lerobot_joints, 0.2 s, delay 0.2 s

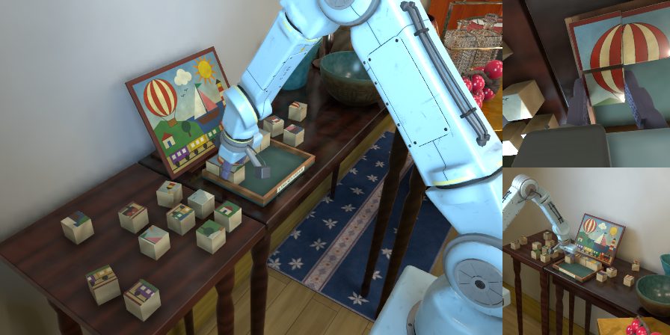R joints 14 38 3 108 -1 21 -20, 595 -100 41, 27 0 -96, -2 -100 -1, 38. Torso joints 540. Base. Camera 104 513 595, 47 -68 -57, -82 -58 1
{"j1.pos": 13.9, "j2.pos": 38.4, "j3.pos": 3.1, "j4.pos": 108.3, "j5.pos": -1.0, "j6.pos": 20.6, "j7.pos": -19.5, "grip.pos": 53, "t1.pos": 539.7, "forward.pos": 0.0, "left.pos": 0.0, "turn_left.pos": 0.0}

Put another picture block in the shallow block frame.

{"j1.pos": 13.6, "j2.pos": 38.7, "j3.pos": 2.9, "j4.pos": 108.1, "j5.pos": -1.0, "j6.pos": 20.5, "j7.pos": -19.3, "grip.pos": 67, "t1.pos": 539.7, "forward.pos": 0.1, "left.pos": 0.0, "turn_left.pos": 0.0}
